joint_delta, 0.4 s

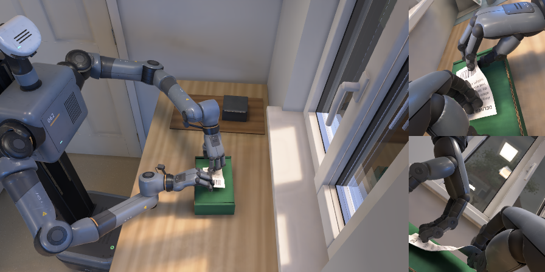R joints 40 47 -69 95 -50 -46 115, 662 -52 931, 77 17 -62, 60 15 79, 0, tips 17 41 123, 24 53 124, 6 54 124, -13 49 121. L joints 61 40 -54 85 78 -66 -4, 643 52 921, -13 6 -99, -56 82 12, 42, tips 17 -18 123, 26 -76 125, 6 -76 124, -15 -77 121. Torso joints 639. Base. Camera 766 -683 1896, -13 66 -74, 98 19 0

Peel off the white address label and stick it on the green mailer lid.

R500500500499500501501501t503512495i499490496m500496497r500500500 L494498498496496507496500t500500500i500500500m500500500r499499500 B500500500
